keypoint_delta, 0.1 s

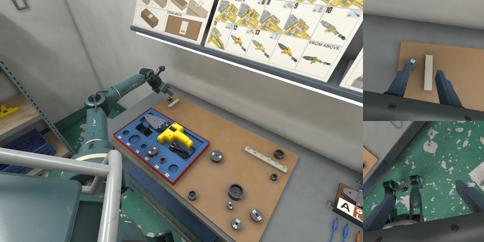R 208 402 -125, 0 100 0, 29 0 -96, 110. L -104 657 902, 43 82 38, 67 -1 -75, 44. Base. Camera 1561, -3 71 71, 100 4 0

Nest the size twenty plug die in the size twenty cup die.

R500500500 L505520524495498520484497509 B500500500
